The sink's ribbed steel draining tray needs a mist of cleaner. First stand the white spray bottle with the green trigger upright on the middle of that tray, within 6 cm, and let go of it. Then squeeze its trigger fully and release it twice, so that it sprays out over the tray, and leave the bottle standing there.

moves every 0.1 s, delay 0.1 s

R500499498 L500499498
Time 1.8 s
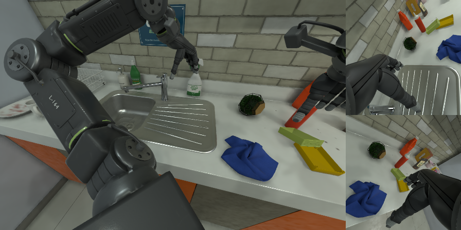C540 R574540300500600500584500554081t513490603i518589604m503590605r489590602l476588586e576499214 L510538347500600499415499447081t513510603i518411604m503410605r489410602l476412586e424525319

hold
Li501500500r500509501l500502501
Lm501500500r500536496l502520506
Li502500500m502500500r502553473l505545497
Lr502543457l506551473
Lr502519462l503531461
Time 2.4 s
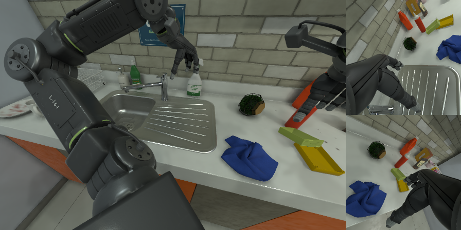C540 R574540300500600500584500553081t513490603i518589604m503590605r489590602l476588586e576499214 L510538347500600499415499447081t513510603i519411604m504410605r489448596l478435591e424525319

Lr501503481l502510471
Lr500500495l500500487
Li500501500r500500496l501500495
L500501503500496497500t500494501i500509501m500506500e497497494
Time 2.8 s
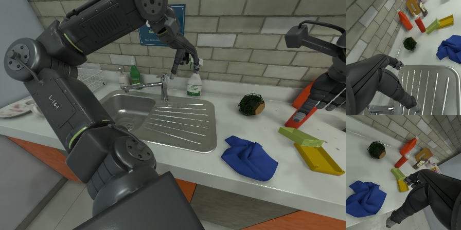C540 R574540300500600500584500553081t513490603i518589604m503590605r489590602l476588586e576499214 L510538347500600499415499447081t513511603i520411604m505410605r492467558l482468552e424525319

L501504511501490492500t500489501i500514501m500512500e492495486
L501507517501485488500t500488501i500512500m500512500e489497484
L502508520501482486500t500495500i500505500m500506500
L502508521501481485500t500495500i500502500m500505500e491507493
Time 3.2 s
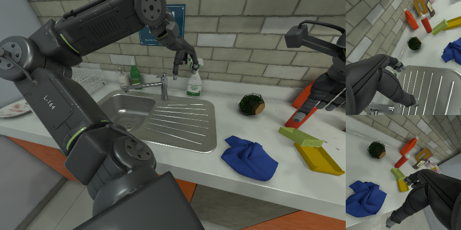C540 R574540300500600500584500554081t513490603i518589604m503590605r489590602l476588586e576499214 L511540350507600500421505439066t513501605i520424605m505421605r492467556l482467550e422524316

R499500499 L503508521501481484500t500496500i500503500m500502500e492508495
L503508521502481484500t500488500i500507500m500505499r500499498l500500498
L503508521502482484500t500497500i500502500m500502500r500499500l500499500
L504509521503482484500t500501500i500498500l500500501
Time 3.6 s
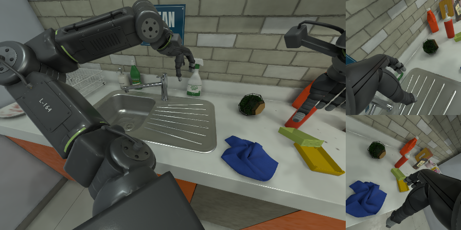C540 R574540300500600500584500554081t513490603i518589604m503590605r489590602l476588586e576499214 L512543359524597504439518423054t513494605i520429605m505426605r492466555l482467550e419526314

L504509521503482484500r500500501l500500501
L504510522503482484500
L504510522503483484500
L505510522504483484500
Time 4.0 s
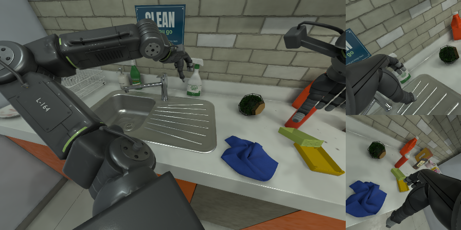C540 R574540300500600500584500554081t513490603i518589604m503590605r489590602l476588586e576499214 L514546367540591514462530413055t513494605i520427605m505427605r492466556l482467550e418525312

L505511523504483483500
L505511523504483483500
L505511524504483483500
L505511524504483482500
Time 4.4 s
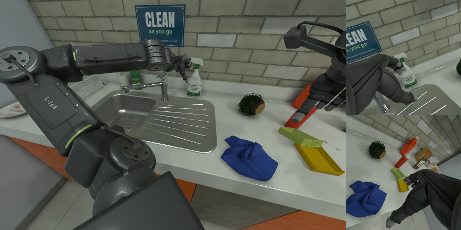C540 R574540300500600500584500554081t513490603i518589604m503590605r489590602l476588586e576499214 L516550376552581527487539409056t513495605i520427605m505427605r492466556l482467550e419529316

L506511524505483482500
L507511525505484482500
L507511526505484482500
L507512526505484481500
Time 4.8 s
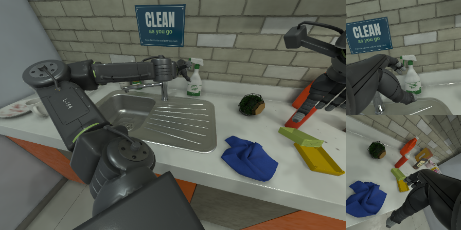C540 R574540300500600500584500554081t513490603i518589604m503590605r489590602l476588586e576499214 L519554387562565544516544412056t513495605i520427605m505427605r492466556l482467550e423540326

L506512527505484481500
L507512527505485481500
L507512528505485481500
L507513529505486480500
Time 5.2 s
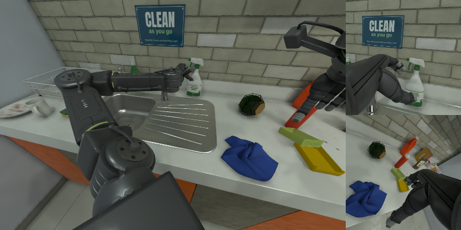C540 R574540300500600500584500554081t513490603i518589604m503590605r489590602l476588586e576499214 L521557396565550557539542418056t513495605i520427605m505427605r492466556l482467550e428545333

L507514529505486480500
L507514530505487479500
L508514530505488479500
L508514531504488479500
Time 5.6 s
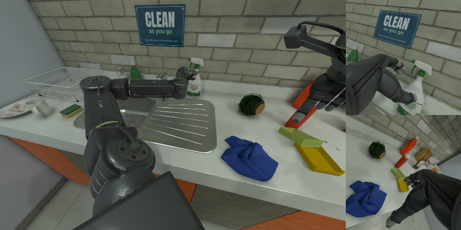C540 R574540300500600500584500554081t513490603i518589604m503590605r489590602l476588586e576499214 L523562407565531570560535428056t513495605i520427605m505427605r492466556l482467550e437553340

L509513531504489479500
L511512531503490478500e535537512
L510512531503491478500e536556507
L507515533501491478500e539569500
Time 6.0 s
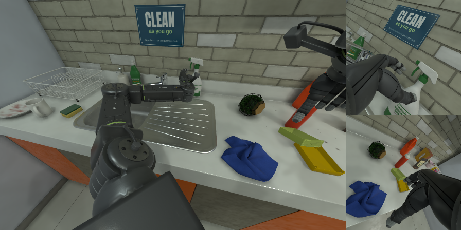C540 R574540300500600500584500554081t513490603i518589604m503590605r489590602l476588586e575498213 L527566420560509579577519439056t513495605i520427605m505427605r492466556l482467550e451567346

L503517535500491477500e544572494
L500515529500492481500e541558491
L499511517500495488500
hold
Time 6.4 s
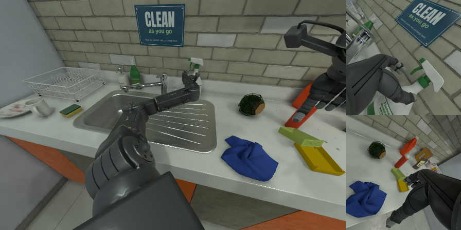C540 R573540300500600500584500554081t513490603i518589604m503590605r489590602l476588586e575498213 L529570430554495584584501446056t513495605i520427605m505427605r492466556l482467550e461584345

hold
hold
hold
L500499499
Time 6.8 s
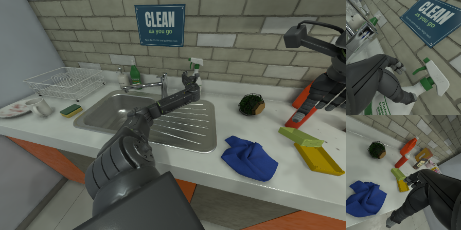C540 R573540300500600500584500554081t513490603i518589604m503590605r489590602l476588586e575498213 L529572432552493585585497448056t513495605i520427605m505427605r492466556l482467550e464588344

hold
L500498498
L499498497
L499498497
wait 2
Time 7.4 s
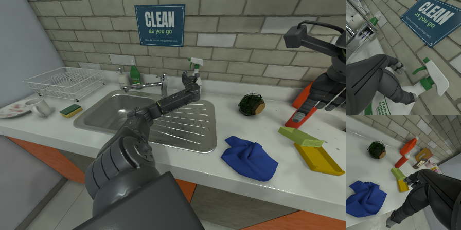C540 R573540300500600500584500553081t513490603i518589604m503590605r489590602l476588586e575498213 L529571432552493585585497448056t513495605i520427605m505427605r492466556l482467550e464588344

L507499510t500497500i500503500m500503500e519509499
L514501521t500495500i500505500m500505500e537515498
L518502527500499500500i500505500m500505500e546515496
L518502525t500497500i500502500m500502500e546510496
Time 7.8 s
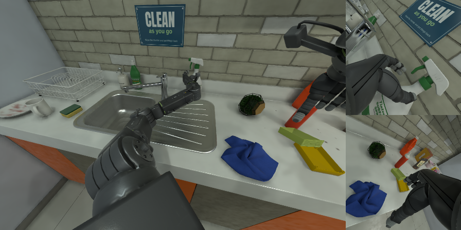C540 R574540300500600500584500553081t513490603i518589604m503590605r489590602l476588586e575498214 L532572437552493585585497448049t513491605i520430605m505430605r492466556l482467550e473591344

L515501521t500488499i500506500m500505499r500500498l500500498e541505497
L512500516t500499500i500501500m500501500r500501500l501500500e534502497
L507499510l500500501e523500498
Lr500500501l500500501
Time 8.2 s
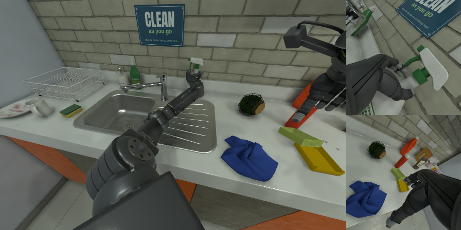C540 R573540300500600500584500554081t513490603i518589604m503590605r489590602l476588586e575498213 L536572444551493585586497448038t513484604i520435605m505434605r492466555l482467549e483592343

hold
hold
hold
Lt500494500i500505500m500505500
hold
